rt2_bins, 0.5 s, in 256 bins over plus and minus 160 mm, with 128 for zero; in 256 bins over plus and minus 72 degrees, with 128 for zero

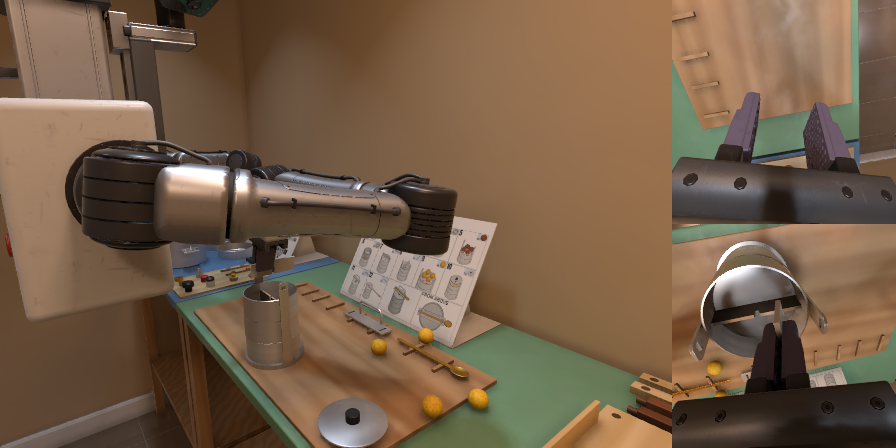R 299 14 1074, -5 20 -98, -6 98 20, 3. L 380 258 1100, -8 -31 -95, -94 34 -4, 42. Base. Camera -31 -741 1331, 55 81 -21, 82 -57 -3

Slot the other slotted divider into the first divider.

0 114 116 117 111 124 122 252 127 131 128 130 130 131 141 128 128 128
